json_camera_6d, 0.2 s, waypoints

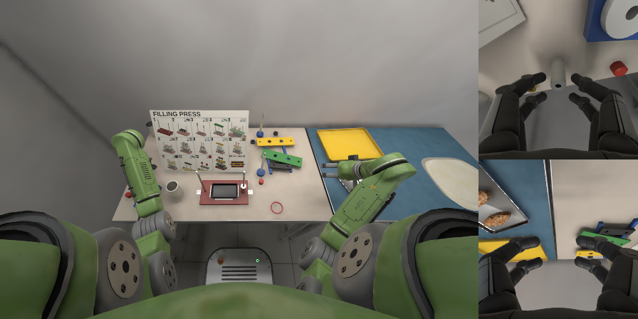R 397 46 671, 0 8 100, -100 0 0, 50, tips 18 -33 132, 18 33 132, -18 33 132, -18 -33 132. L -473 44 758, -37 40 84, -35 77 -53, 38, tips 18 27 146, 18 -27 147, -18 -27 146, -18 27 147. Base. Camera 1550, 0 -56 -83
{"right": {"position": [0.397, 0.046, 0.671], "rotation": [0.004, 0.997, -0.075, -1.000, 0.004, -0.002], "gripper": 0.050, "thumb": [0.018, -0.033, 0.132], "index": [0.018, 0.033, 0.132], "middle": [-0.018, 0.033, 0.132], "ring": [-0.018, -0.033, 0.132]}, "left": {"position": [-0.473, 0.044, 0.758], "rotation": [0.859, 0.490, 0.150, -0.349, 0.774, -0.529], "gripper": 0.038, "thumb": [0.018, 0.027, 0.146], "index": [0.018, -0.027, 0.147], "middle": [-0.018, -0.027, 0.146], "ring": [-0.018, 0.027, 0.147]}, "base": [0.000, 0.000, 0.000]}

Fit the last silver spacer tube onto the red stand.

{"right": {"position": [0.397, 0.046, 0.671], "rotation": [0.005, 0.997, -0.075, -1.000, 0.004, -0.002], "gripper": 0.050, "thumb": [0.018, -0.033, 0.132], "index": [0.018, 0.033, 0.132], "middle": [-0.018, 0.033, 0.131], "ring": [-0.018, -0.033, 0.131]}, "left": {"position": [-0.471, 0.042, 0.757], "rotation": [0.741, 0.639, 0.209, -0.485, 0.723, -0.492], "gripper": 0.038, "thumb": [0.018, 0.027, 0.146], "index": [0.018, -0.027, 0.147], "middle": [-0.018, -0.027, 0.146], "ring": [-0.018, 0.026, 0.146]}, "base": [0.000, 0.000, 0.000]}
